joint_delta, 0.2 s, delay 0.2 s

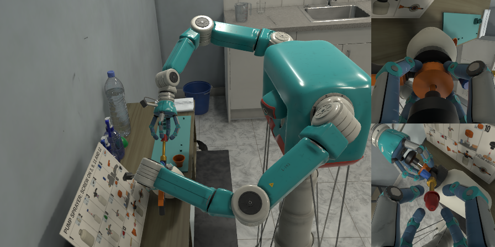R joints 99 41 -99 89 133 -27 148, 514 17 282, 13 70 -70, -21 -67 -71, 39, tips 0 -26 123, 27 0 123, 0 26 123, -27 0 123. L joints 52 36 -35 72 -83 81 -21, 532 138 197, -7 -71 -70, 64 -57 51, 44, tips 0 28 122, 29 0 122, 0 -29 122, -29 0 122. Torso joints 571. Base. Camera 431 1061 981, 0 -85 -53, -100 5 -8

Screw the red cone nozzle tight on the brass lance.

R510548524527460427397528t500486500i514500500m500515500r486500500 L498501502500503499498486t500470483i457499471m505541475r539498475 B500500500
